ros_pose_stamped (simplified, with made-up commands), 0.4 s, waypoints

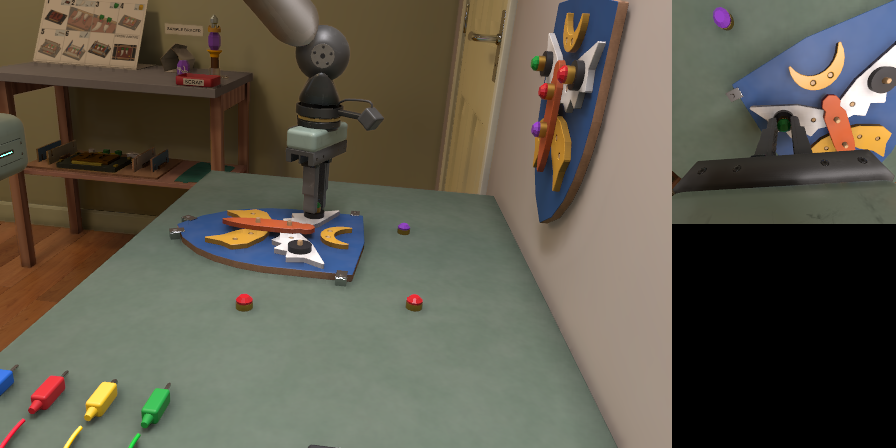R 624 143 41, 0 0 -100, -34 -94 0, 18. Camera 727 -701 332, -7 93 -36, 99 10 6
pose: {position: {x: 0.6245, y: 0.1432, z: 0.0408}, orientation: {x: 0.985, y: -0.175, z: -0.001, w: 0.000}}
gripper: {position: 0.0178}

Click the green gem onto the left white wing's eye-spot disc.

pose: {position: {x: 0.6244, y: 0.1433, z: 0.0428}, orientation: {x: 0.985, y: -0.175, z: 0.002, w: 0.004}}
gripper: {position: 0.0328}
